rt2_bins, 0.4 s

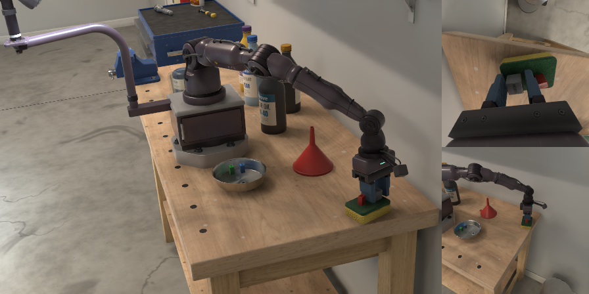R 497 303 49, 8 2 -100, 33 -94 1, 36. Camera 1616 -287 793, -88 18 -43, 24 97 -9

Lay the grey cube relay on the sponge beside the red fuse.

0 128 128 134 128 128 128 157
